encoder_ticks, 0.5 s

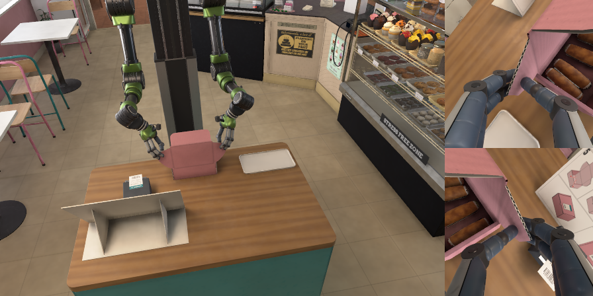R joints 3 8 88 38 -102 16, 584 -124 167, 55 37 -75, 80 -50 34, 2, tips 0 -10 146, 12 7 146, -12 12 147. L joints 9 8 88 39 -105 13, 579 166 167, 55 -37 -75, -79 -53 -32, 3, tips 0 11 146, 12 -8 147, -12 -11 148. Torso joints 781. Base. Camera 1808 10 1123, -78 10 -62, 16 99 -4
2081,2140,3052,2480,889,2229,2,0,-10,146,12,7,146,-12,12,147,2145,2138,3054,2488,855,2201,3,0,11,146,12,-8,147,-12,-11,148,781,0,0,2048

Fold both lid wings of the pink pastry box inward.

2083,2051,3129,2566,990,2352,0,0,10,135,12,-6,139,-12,-6,139,2154,2054,3124,2581,945,2316,0,0,-9,135,12,6,140,-12,7,139,782,0,0,2048
